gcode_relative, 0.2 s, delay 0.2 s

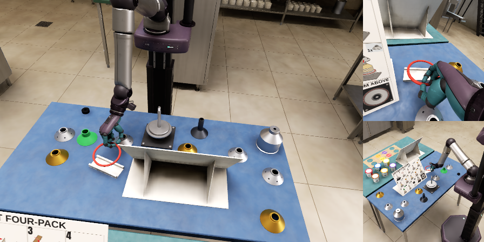R 637 -79 75, 25 28 -93, 74 -67 0, 0, tips 18 36 106, 19 54 108, 6 44 67, -10 40 60, -21 40 54. Base. Camera 1306 211 893, -73 -2 -68, -9 99 7

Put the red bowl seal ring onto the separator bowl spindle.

G91 G1 X-33.9 Y12.7 Z30.6 A-0.2 B0.0 C3.9 S0.0
